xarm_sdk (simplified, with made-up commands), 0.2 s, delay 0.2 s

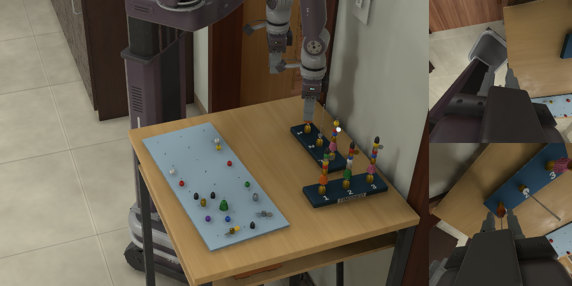R 424 -122 882, 0 0 -100, 33 -94 0, 30. L 256 24 907, -1 0 -100, 48 -88 -1, 26. Camera 889 -1619 1937, -36 71 -60, 89 46 1
right.set_servo_cartesian([423.5, -122.0, 881.6, 179.8, -0.2, 19.1])
right.set_gripper_position(267)
left.set_servo_cartesian([256.2, 23.8, 907.4, -179.5, 0.3, 28.5])
left.set_gripper_position(239)

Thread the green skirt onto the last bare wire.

right.set_servo_cartesian([423.6, -122.7, 938.8, 179.9, -0.2, 19.1])
left.set_servo_cartesian([256.2, 23.7, 907.4, -179.5, 0.3, 28.6])
